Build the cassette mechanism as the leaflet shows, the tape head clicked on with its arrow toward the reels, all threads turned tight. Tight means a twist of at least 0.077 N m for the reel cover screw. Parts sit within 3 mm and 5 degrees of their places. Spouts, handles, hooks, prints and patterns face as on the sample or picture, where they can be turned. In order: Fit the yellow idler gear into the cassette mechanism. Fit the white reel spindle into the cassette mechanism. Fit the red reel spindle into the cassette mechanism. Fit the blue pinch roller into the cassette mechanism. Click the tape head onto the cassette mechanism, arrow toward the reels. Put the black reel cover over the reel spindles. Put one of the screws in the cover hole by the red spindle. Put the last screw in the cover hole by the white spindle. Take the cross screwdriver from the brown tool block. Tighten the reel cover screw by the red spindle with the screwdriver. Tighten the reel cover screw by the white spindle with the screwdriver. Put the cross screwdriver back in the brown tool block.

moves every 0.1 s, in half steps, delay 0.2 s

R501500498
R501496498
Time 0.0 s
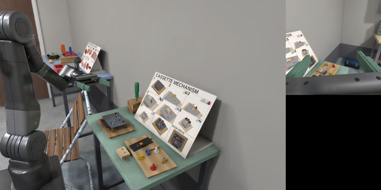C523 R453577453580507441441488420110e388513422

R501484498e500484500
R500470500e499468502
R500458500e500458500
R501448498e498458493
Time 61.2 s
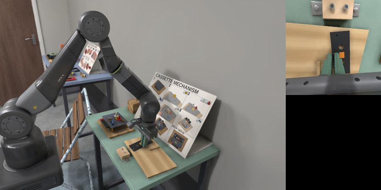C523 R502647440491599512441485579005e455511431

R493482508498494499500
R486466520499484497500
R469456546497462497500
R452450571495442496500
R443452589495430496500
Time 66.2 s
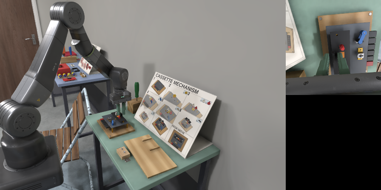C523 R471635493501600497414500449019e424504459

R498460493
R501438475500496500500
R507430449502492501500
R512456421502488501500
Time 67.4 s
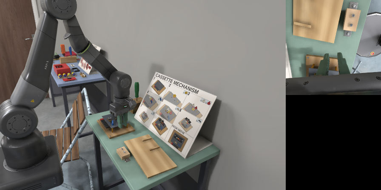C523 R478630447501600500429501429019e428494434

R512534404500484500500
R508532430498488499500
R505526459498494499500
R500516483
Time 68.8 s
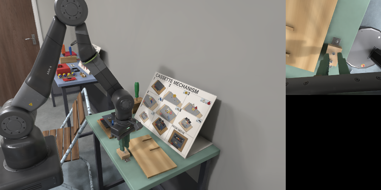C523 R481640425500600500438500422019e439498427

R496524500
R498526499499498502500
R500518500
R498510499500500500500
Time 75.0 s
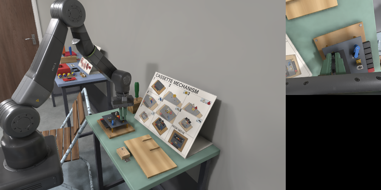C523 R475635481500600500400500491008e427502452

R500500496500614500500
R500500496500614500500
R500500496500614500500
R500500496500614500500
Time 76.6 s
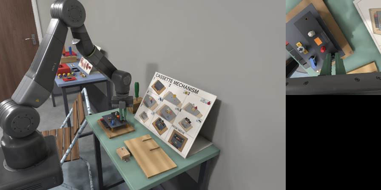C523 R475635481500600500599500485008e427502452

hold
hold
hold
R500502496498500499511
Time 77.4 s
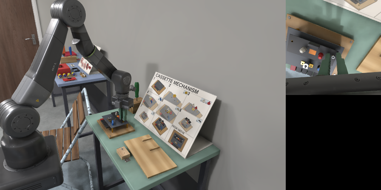C523 R475635480500600500584500446019e427502452

R497470490500484500500
R501464477500460500500
R502472458500428500500
R501484442500404500500
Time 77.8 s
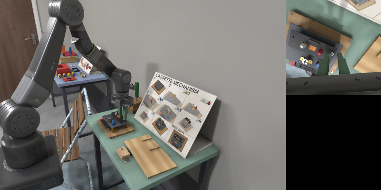C523 R475631478500600500591500459019e425499449

R501496438500394500500
R501506438500390500500
R503510439500390500500
R504510437500390500500
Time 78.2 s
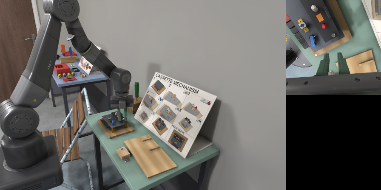C523 R475630466500600500594500533019e425496442

R502512436500390500500
R502512436500390500500
R503510439500390500500
R501512438500390500500
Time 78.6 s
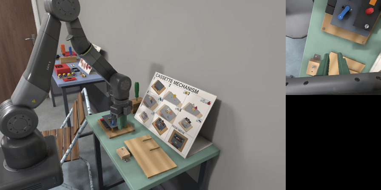C523 R476632452500600501540500592019e428496437

R503512439500390500500
R501514438498392499500
R502516441499394497500
R501518449501410498500
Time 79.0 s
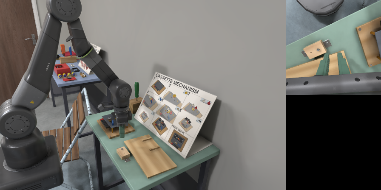C523 R477635439499600500461499592019e432496432

R501520464500438500500
R499516480498464499500
R498508493
hold
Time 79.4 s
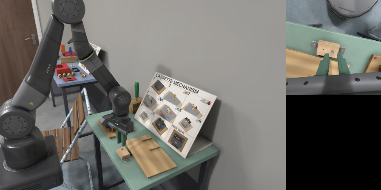C523 R477639431500600500422500563019e436498430

hold
R498500499500500500500
hold
R500506500
R499518502
R499524502
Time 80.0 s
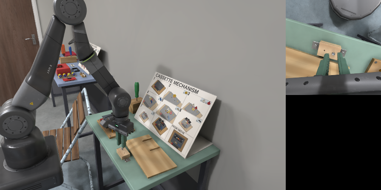C523 R477640431500600500421500562019e437498430

R499524502
R498516499
hold
hold
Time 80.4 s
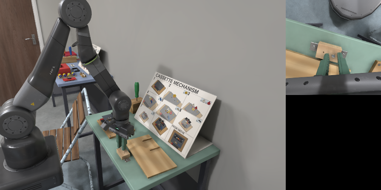C523 R477645431500600500421500562019e441501432

hold
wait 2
R499498502
hold
hold
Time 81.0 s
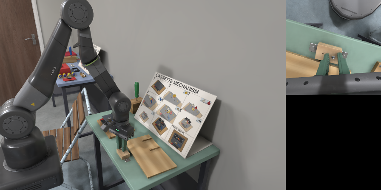C523 R477645431500600500421500562019e441501432

R498500499
hold
R498500499500500500481
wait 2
R498498499
hold
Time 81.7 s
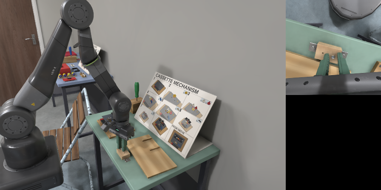C523 R477645431500600500421500562008e441501432

hold
R498496499
R498478499
R497454503500496500500
R493424517500480500500
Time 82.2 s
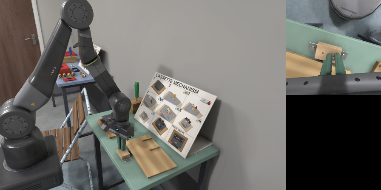C523 R477645431500600500421500562008e440500431

R491406533500458500500
R486416557500428500500
R482440577500404500500
R480466589500392500500
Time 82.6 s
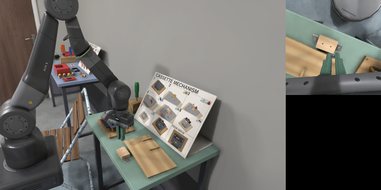C523 R476628436500600500409500542008e424491428

R480484589500388500500
R481496587502388501500
R481500587502390501500
R478500588500390500500
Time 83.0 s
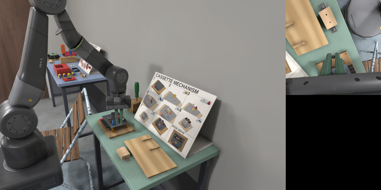C523 R472621455500600499407500464008e418491434

R478498588500390500500
R481500587502390501500
R481500585502390501500
R479500586502388501500
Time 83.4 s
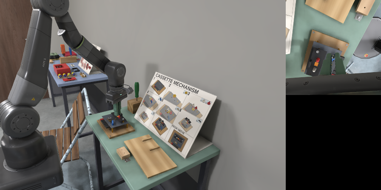C523 R468622474500600499464499407008e417493443

R479504586500390500500
R480518583500394500500
R483534575502404501500
R490544548502436501500
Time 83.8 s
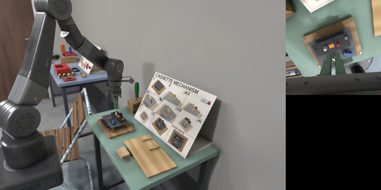C523 R464623493500600499544499410008e416498453

R495542517502472501500
R497526501
hold
hold
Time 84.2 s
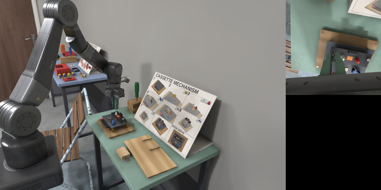C523 R462632502500600500575500434008e418503461

hold
hold
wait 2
R500498496
hold
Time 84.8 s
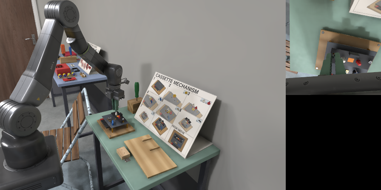C523 R462632502500600500575500434008e418503461

hold
hold
R500502500
R500504500
R501506498
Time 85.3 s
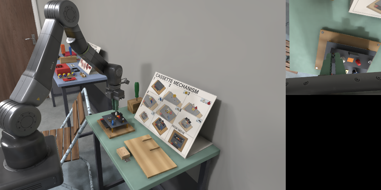C523 R462632502500600500575500434008e418503461

R499506497
R499506497
R499504497
R499502497
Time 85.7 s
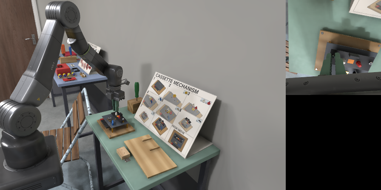C523 R462634502500600500575500434008e419504462

hold
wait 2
R499502497
R499504497500506500500
R498504499500546500500
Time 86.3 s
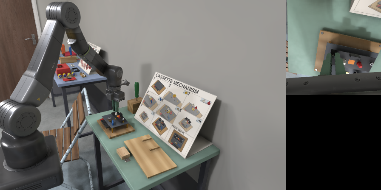C523 R462634502500600500575500434008e419504462

R498500499500590500500
R501498498501610498500
R501498498501612498500
R501498498500612500500
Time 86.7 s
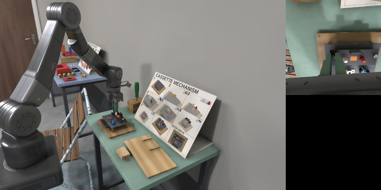C523 R462635502500600500539500408008e419504462

R501498498500614500500
R501498498500614500500
R499498497500614500500
R499498497500614500500
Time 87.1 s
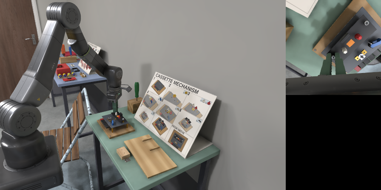C523 R462635502500600500457500410008e419504462

R499498497500614500500
R499498497500614500500
R499498497499614502500
R499498497499612502500
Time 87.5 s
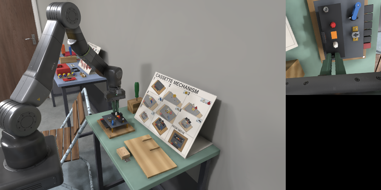C523 R462635502500600501404500473008e419504462

R499498497500612500500
R499498497500614500500
R499498497499614502500
R499498497500614500500
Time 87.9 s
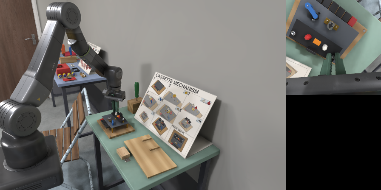C523 R462635502500600500416500554008e419504462

R499500497500614500500
R499500497500614500500
R499500497500614500500
R498500499502614501500
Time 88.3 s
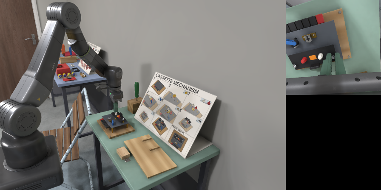C523 R462635502500600500485500599008e419504463

R498500499500614500500
R498500499500614500500
R498500499502614501500
R498500499502614501500
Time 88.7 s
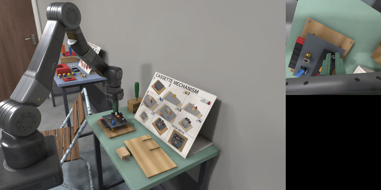C523 R462635502500600499564500577008e419504463

R498500499500612500500
R498500499501612498500
R500500500501606498500
R500500500500568500500
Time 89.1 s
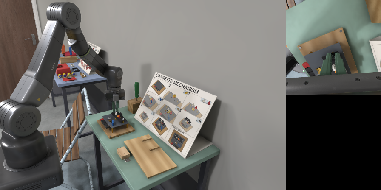C523 R462635502500600500600500503008e419504463

hold
hold
hold
R500500500502500501540
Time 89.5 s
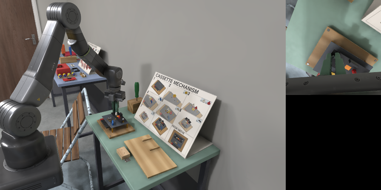C523 R462635502500600499593500463008e419504463

hold
hold
hold
hold
hold
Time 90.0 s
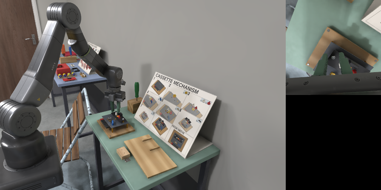C523 R462635502499600500593500463047e419505463

R501486498501494498500
R505468504501484498500
R514450519500460500500
R528434537500426500500
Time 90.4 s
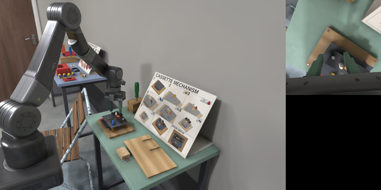C523 R462634503500600500594500466048e418503461

R539428548500404500500
R544430552500394500500
R543434554500390500500
R543436554500390500500
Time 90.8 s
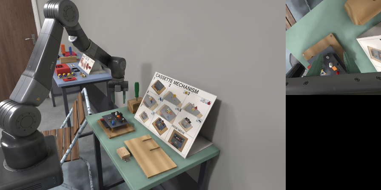C523 R469620511500600500597500522048e419503460

R543436554500390500500
R543434554500390500500
R543434554500390500500
R544436552500390500500
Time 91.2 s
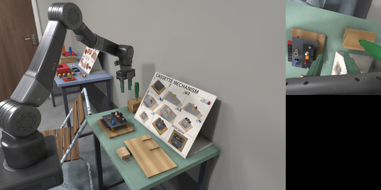C523 R478606523500600500550500587048e422506464

R542446551502392501500
R542462551502394501500
R534490539501416498500
R517520522501452498500
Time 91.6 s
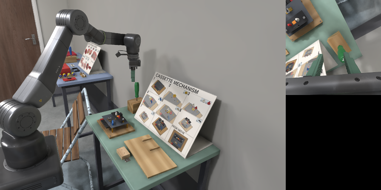C523 R488594535499600500471500596048e427514471

R504526506500480500500
R501514498
hold
R499498497
